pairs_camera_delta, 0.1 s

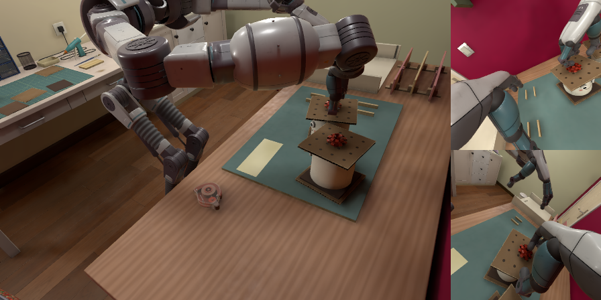R 313 -127 827, 10 78 62, 38 -61 70, 30, tips 24 23 134, 24 92 136, 9 54 93. L 304 -326 996, 12 79 60, -93 -13 35, 119, tips 22 28 144, 30 -144 145, 6 -144 146. Base. Camera 1396, -9 -78 -61

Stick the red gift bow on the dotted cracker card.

R: position x=-8 y=-8 z=-9 rotation rx=-0.7 ry=+0.0 rz=+0.4 grip=+1 thumb thumb_x=+1 thumb_y=-1 thumb_z=+1 index index_x=-1 index_y=+3 index_z=+3 middle middle_x=+0 middle_y=+0 middle_z=+0 | L: position x=+1 y=+1 z=+0 rotation rx=+0.0 ry=+0.0 rz=+0.0 grip=-1 index index_x=+0 index_y=+0 index_z=-1 middle middle_x=+0 middle_y=+0 middle_z=+0 | base forward=+0 left=+0 turn_left=+0.0
